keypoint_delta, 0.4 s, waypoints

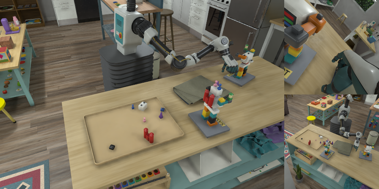R 596 731 1165, 0 100 0, 62 0 -79, 52, tips 15 1 124, 15 93 126, 6 44 74, -10 40 66, -22 39 59. Base. Camera 833, 0 62 79, 100 1 0

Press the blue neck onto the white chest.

R497498500504500496499500503t500499500i500500500m499500500r500500500l500500500 B476535405
